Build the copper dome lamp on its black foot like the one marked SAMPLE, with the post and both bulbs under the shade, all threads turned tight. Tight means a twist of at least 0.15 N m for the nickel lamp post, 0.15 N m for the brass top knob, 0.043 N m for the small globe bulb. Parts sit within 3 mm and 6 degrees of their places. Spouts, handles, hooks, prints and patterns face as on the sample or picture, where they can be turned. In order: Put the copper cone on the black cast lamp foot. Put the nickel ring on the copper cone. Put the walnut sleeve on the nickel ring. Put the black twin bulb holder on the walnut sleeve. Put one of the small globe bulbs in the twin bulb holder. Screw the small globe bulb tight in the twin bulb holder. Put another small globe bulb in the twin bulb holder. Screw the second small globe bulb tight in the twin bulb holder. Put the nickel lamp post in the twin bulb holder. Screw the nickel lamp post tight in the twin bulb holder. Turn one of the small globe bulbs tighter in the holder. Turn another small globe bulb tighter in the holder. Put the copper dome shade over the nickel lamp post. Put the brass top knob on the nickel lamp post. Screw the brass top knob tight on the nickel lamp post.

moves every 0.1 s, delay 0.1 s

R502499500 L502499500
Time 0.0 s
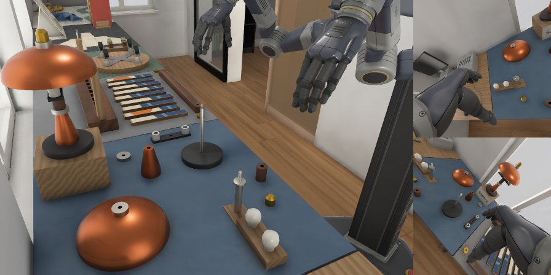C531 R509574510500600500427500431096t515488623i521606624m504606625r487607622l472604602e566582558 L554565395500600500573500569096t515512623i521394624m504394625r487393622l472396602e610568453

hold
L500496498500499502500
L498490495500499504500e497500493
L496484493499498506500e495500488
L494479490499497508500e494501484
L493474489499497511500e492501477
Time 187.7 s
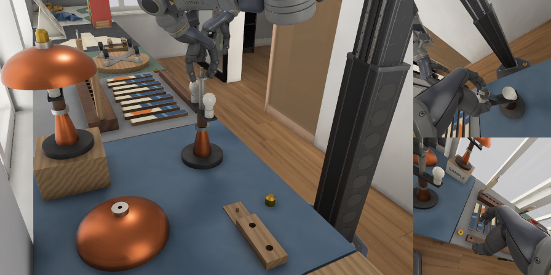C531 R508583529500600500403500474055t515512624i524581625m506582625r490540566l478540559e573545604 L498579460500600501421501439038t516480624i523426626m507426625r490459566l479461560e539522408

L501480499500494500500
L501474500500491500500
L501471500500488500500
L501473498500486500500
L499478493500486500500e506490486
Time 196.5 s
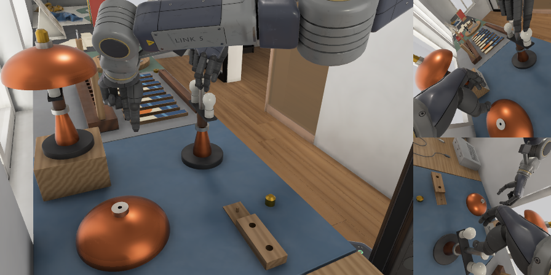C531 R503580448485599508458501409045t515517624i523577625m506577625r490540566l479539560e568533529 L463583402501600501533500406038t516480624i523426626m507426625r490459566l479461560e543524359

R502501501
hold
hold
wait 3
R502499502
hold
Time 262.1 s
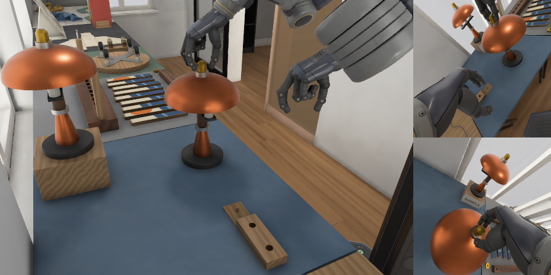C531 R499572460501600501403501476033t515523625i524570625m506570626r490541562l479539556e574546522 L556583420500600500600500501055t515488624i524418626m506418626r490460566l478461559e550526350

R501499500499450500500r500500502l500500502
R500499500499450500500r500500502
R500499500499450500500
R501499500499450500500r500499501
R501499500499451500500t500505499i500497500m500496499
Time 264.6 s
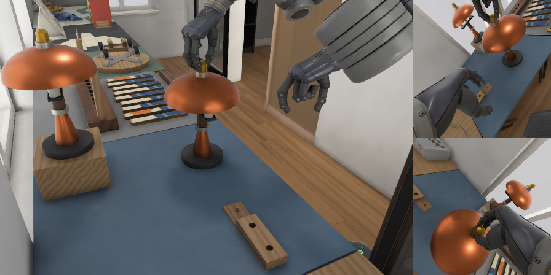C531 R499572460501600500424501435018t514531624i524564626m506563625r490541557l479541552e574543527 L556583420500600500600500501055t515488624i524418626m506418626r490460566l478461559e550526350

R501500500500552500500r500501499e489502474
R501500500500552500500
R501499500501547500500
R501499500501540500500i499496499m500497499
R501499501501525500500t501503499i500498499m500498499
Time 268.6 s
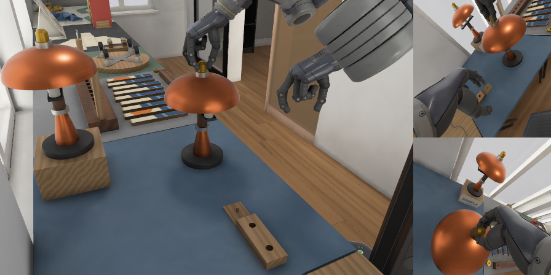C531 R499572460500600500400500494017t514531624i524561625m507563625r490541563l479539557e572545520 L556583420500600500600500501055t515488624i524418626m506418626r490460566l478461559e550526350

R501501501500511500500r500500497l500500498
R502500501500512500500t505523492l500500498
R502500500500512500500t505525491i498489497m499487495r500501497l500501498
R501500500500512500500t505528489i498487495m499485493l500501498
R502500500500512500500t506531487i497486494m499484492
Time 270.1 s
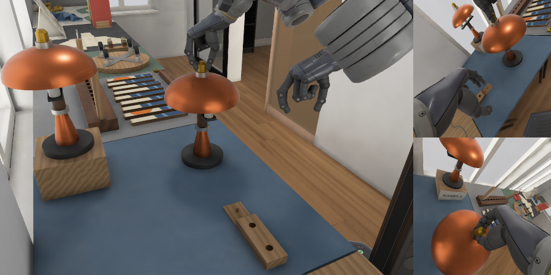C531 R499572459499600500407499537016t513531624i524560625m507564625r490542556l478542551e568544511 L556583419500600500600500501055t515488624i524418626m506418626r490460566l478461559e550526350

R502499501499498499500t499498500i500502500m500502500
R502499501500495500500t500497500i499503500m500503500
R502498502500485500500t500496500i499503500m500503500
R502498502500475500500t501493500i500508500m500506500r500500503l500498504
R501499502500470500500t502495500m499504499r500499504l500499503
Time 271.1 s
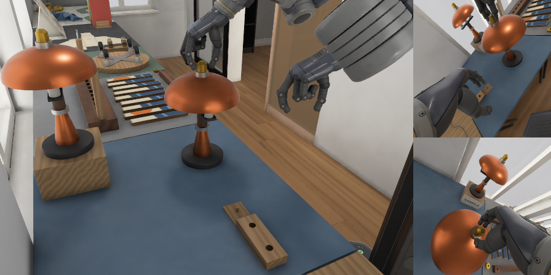C531 R499572460500600500401500486034t514522624i524571625m506572625r490541563l479539558e573545522 L556583420500600500600500501055t515488624i524418626m506418626r490460566l478461559e550526350

R501499500500500500500l500500501
hold
Rr500499501
hold
Rt501504500i500497500m500497500r500499501
Ri500496500m500496500
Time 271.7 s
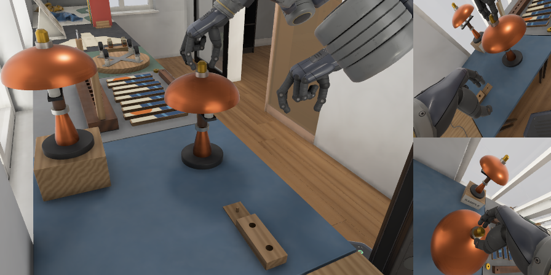C531 R499571460500600500401500486034t514522624i523571625m506572625r490541565l479539560e573545522 L556583420500600500600500501055t515488624i524418626m506418626r490460566l478461559e550526350

R502500501t500504500i500496500m500496500
Rt500503500i500496500m500496500
Rt500503500i500496500m500496500
Rt500503500i500496500m500496500
Rt500503500i500501500m500496500
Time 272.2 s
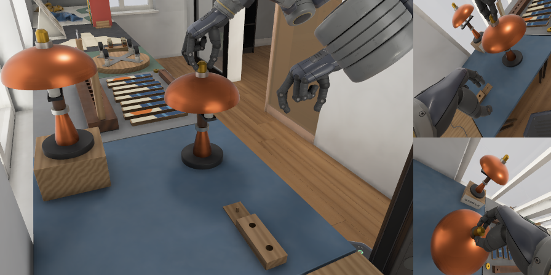C531 R499572460500600500401500486023t515528624i524565625m506566625r490540566l479539560e573545522 L556583420500600500600500501055t515488624i524418626m506418626r490460566l478461559e550526350

R501499500500501500500t499500500i500499500m501500500
Rt501512497i499493498m500495498r500500499l500501499
R502500500500502500500t502521493i498488497m499491496r500500497l501500497
R502500500500503500500t502519494i499491497l501500497
R501500500500505500500t502520493i499490497m499491496r500500497l501501497
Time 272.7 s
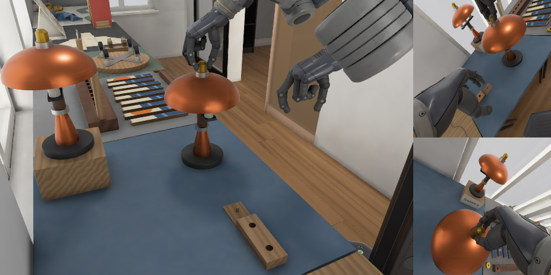C531 R499572460500600500401500488018t515531624i523563625m506563625r490540564l479539558e573545522 L556583420500600500600500501055t515488624i524418626m506418626r490460566l478461559e550526350

R501500501500507500500t503520493i499489497m500490496r500500497l501500497
R501500501500509500500t504522492i498488496m500489496r500500497l500500498
R501501500500510500500t504523492r500500497l500500498
R501501500500511500500t505526490i497486495m500487495r500501497l500500498
R501501500500512500500t507529488i497485495m499486494l500501498
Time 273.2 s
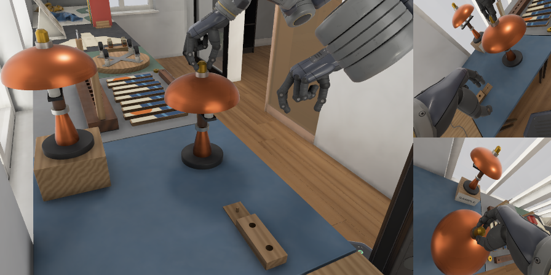C531 R499572460500600500400500501017t513531624i524562625m506563625r490540560l479539554e572545519 L556583420500600500600500501055t515488624i524418626m506418626r490460566l478461559e550526350

R501501500500512500500t508530487m499485493r500501498
R501501500500512500500l500501499
R501501500500512500500t510530487r499501499l500501499
R501500500500512499500
R501500500500512499500
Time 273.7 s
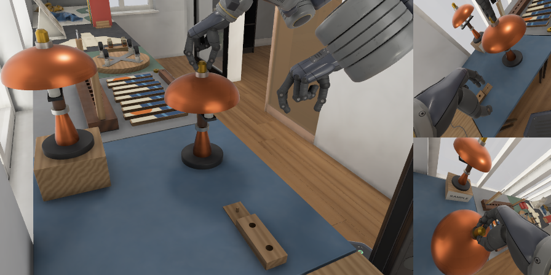C531 R499572460499600500403500525016t511532623i524562625m506563625r490542557l478541552e570545514 L556583420500600500600500501055t515488624i524418626m506418626r490460566l478461559e550526350

R501501500500511500500t512529487i497485494r500502499l500501499e494495493
R501501500500507500500
hold
Rt514530487i497486495
hold
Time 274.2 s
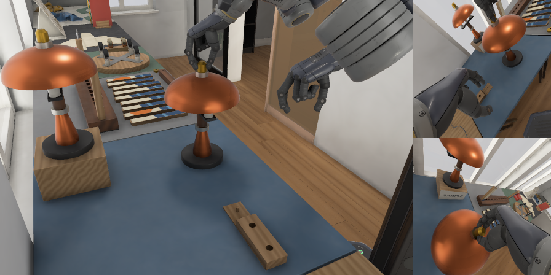C531 R499572459500600500407500537016t510532623i524561625m506563625r490543556l478542551e568544511 L556583420500600500600500501055t515488624i524418626m506418626r490460566l478461559e550526350

Rt511523492i498489496m500488495
R501500501t504508498i499496499m500496499
R502500501500499500500t500499500i500501500m500501500
R502499501500498500500t500498500i500502500m499502500
R502499501500495500500t500497500i500503500m500503500
R502499501500485500500t500497500i500504500m500504500
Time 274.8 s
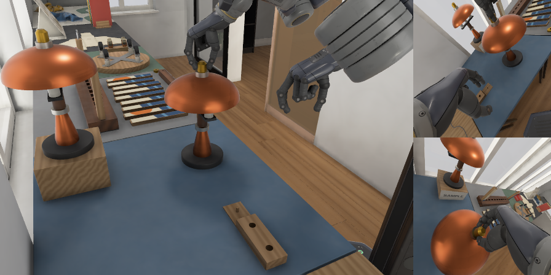C531 R499572460500600500406500535020t510529623i524563625m506565625r490543556l478542551e568544512 L556583419500600500600500501055t515488624i524418626m506418626r490460566l478461559e550526350

R502499501500475500500t502494500i500507500m500506500r500498503l500498503
R502499502500471500500t504495501m500504500r500499503l500499503
R501499502500472500500t505504501i499496500m500496500r500497510l501497508
R501498501500481500500t503505501i499496500m500495500r500498508l501498507
R501499500500491500500t501506500i499495500m500495500
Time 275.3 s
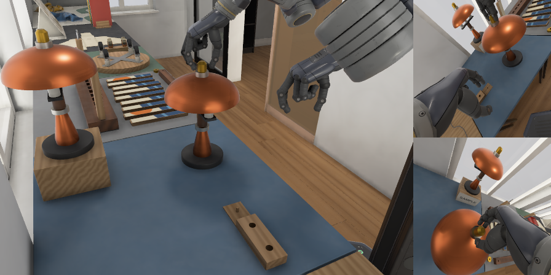C531 R499572460500600500400500494030t514524624i524569625m506570625r490541561l478540555e572545520 L556583420500600500600500501055t515488624i524418626m506418626r490460566l478461559e550526350

Rt500505500i500495500m500495500
Rt500505500
Rt501505498i500498499m500498499
Rt502517494i499493497m500493496r500501498l500501498
Rt504528488i498487495m500487494r500500497l501500497
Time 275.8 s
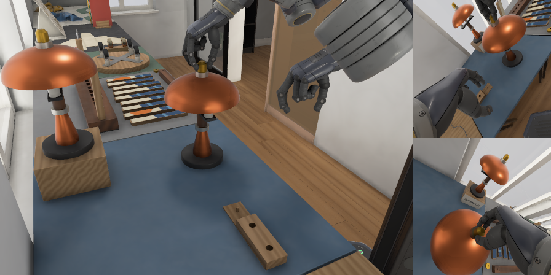C531 R499572460500600500401500486019t515530624i524564625m506565625r490540566l479539560e573545521 L556583420500600500600500501055t515488624i524418626m506418626r490460566l478461559e550526350

R501499500500501501500t504530487i498486495m500485493r500500497l501501497
R501499500500502501500i497485495r500500497l501501497
R501499500499503500500r500500497
R501499499500505500500r500500497l500500498
R501499499500507500500r500500497l500500498e495497497
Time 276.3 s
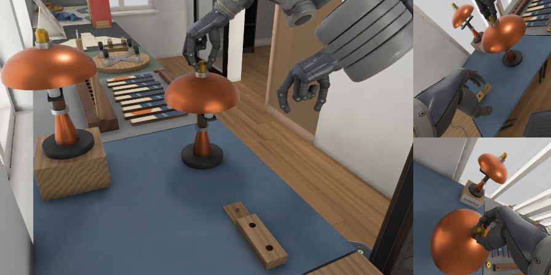C531 R499572460500600500401500490016t515532624i524563625m507564625r490540561l479540555e573546521 L556583420500600500600500501055t515488624i524418626m506418626r490460566l478461559e550526350

R501500500500509500500
R501500500500511500500m499485494r500501497l500501498
R501500500500512499500
R501500500500511499500
R501500501500511500500t509529488r500501499l500501499
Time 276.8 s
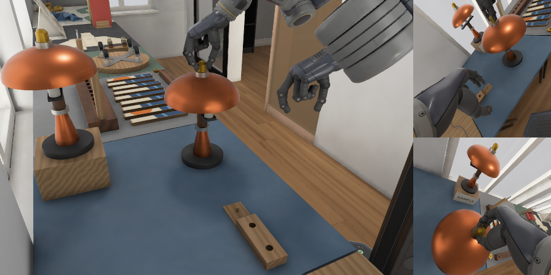C531 R499572460500600500400500508016t511532623i524562625m507564625r490541557l478541552e571545518 L556583419500600500600500501055t515488624i524418626m506418626r490460566l478461559e550526350

R501500501500512500500
R501500501500512500500
R501500501500512500500t513529488i497488496m499484493r499501499
R501500501501512499500
R501500501501512499500
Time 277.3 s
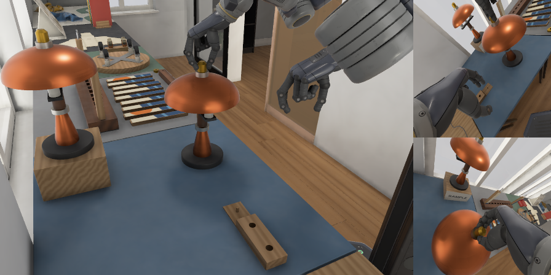C531 R499572459499600499404499529015t509533623i524561625m507565625r490542556l478542551e570545514 L556583419500600500600500501055t515488624i524418626m506418626r490460566l478461559e550526350

R501500501500513500500t515530487
R501500501500512500500
R501500501500510499500e494494493
R501500501500508499500t513523492i498490497m499487495
R501500501500505500500t505508498i499496499m499496498
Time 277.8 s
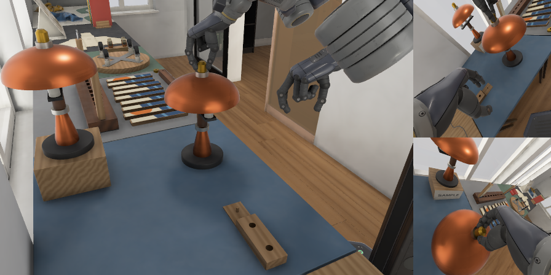C531 R499572459500600500411500546015t508533623i524561625m507564625r490542556l478542551e567544509 L556583419500600500600500501055t515488624i524418626m506418626r490460566l478461559e550526350

Rt500499500i500500499m500501500
Rt500498500i500502500m500503500
R501499500t501497500i500503500m500504500
Rt501497500i500504500m500505500
Rt504492500i500506500m500505500r500500503l501498503
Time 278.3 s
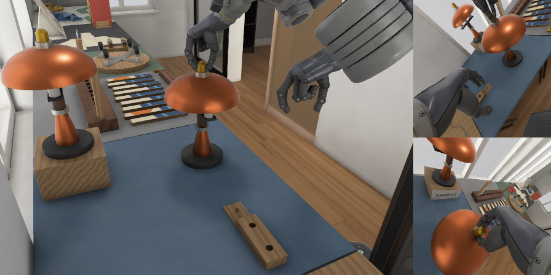C531 R499572460500600500413500550023t508529623i524565625m507568625r490542556l478542551e566543508 L556583420500600500600500501055t515488624i524418626m506418626r490460566l478461559e550526350

Rt505494500m500503500r500499504l500499503
Rt504496501r500498507l500498505
Rt503499501i500502500r500500504l500499503
Rr500501503
Rr500500502l501500502
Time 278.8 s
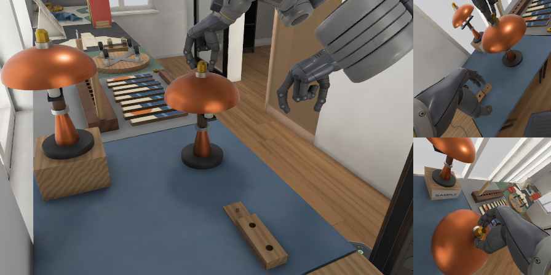C531 R499572459500600500413500550034t514522624i524571625m507571625r490542563l478540556e566543508 L556583419500600500600500501055t515488624i524418626m506418626r490460566l478461559e550526350

R501498500r500500502
hold
Rr500499501l500500502
Rr500499501
hold
R502499501
R502496501
R501492501t501495500i499505500m500505500
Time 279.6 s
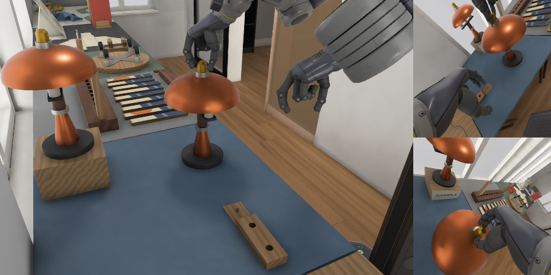C531 R499572459500600500413500549034t514522624i524571625m507571625r490540566l478539560e566543508 L556583419500600500600500501055t515488624i524418626m506418626r490460566l478461559e550526350

R501486501t501487500i499513500m500513500
R502482504t500488500i500512500
R503482514
R504485527
R505489540
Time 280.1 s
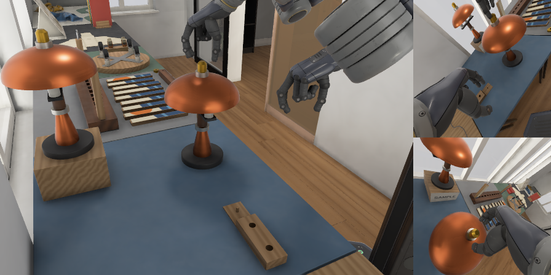C531 R499565462500600500413500549059t515510624i524584625m507584625r490540566l478539560e565541509 L556583419500600500600500501055t515488624i524418626m506418626r490460566l478461559e550526350

R507492549e514504532
R507494554e518504535
R507496555
R507498555
R507500554
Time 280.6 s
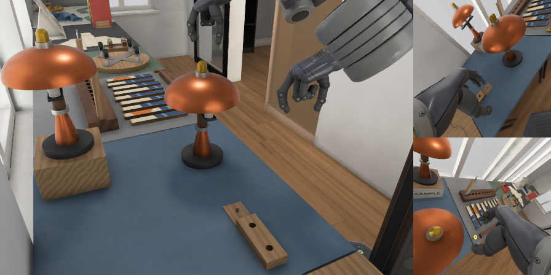C531 R501561488500600500413500549060t515509624i524584625m507584625r490540566l478539560e574544526 L556583420500600500600500501055t515488624i524418626m506418626r490460566l478461559e550526350

R507502552e525506524
R506504548e523504521
R505506539
R504508529
R503508517
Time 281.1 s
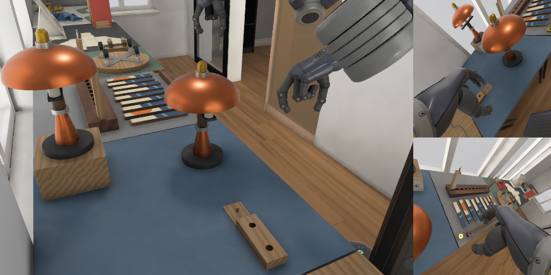C531 R504562512500600500413500550060t515509624i524584625m507584625r490540566l478539560e587548537 L556583420500600500600500501055t515488624i524418626m506418626r490460566l478461559e550526350

R502507508
hold
hold
R502500500
hold
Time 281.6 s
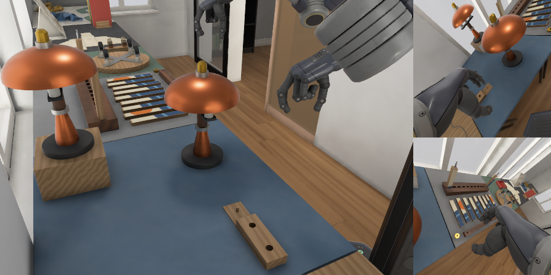C531 R505565519500600500413500549060t515509624i524584625m507584625r490540566l478539560e591550538 L556583420500600500600500501055t515488624i524418626m506418626r490460566l478461559e550526350

hold
hold
hold
hold
hold
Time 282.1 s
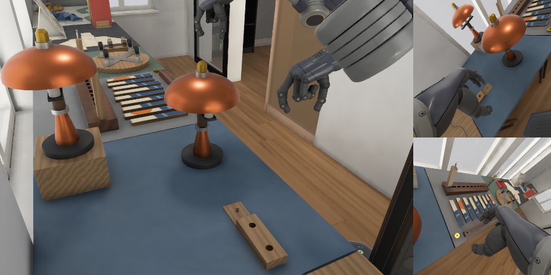C531 R505565519500600500413500549060t515509624i524584625m507584625r490540566l478539560e591550538 L556583420500600500600500501055t515488624i524418626m506418626r490460566l478461559e550526350

hold
hold
hold
hold
hold
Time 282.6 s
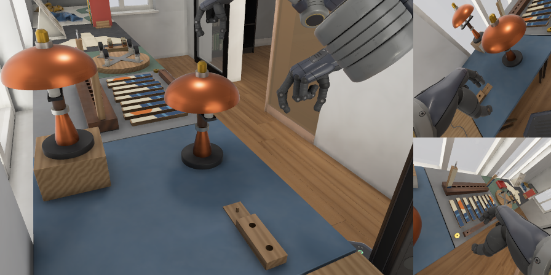C531 R505565519500600500413500549060t515509624i524584625m507584625r490540566l478539560e591550538 L556583420500600500600500501055t515488624i524418626m506418626r490460566l478461559e550526350

done
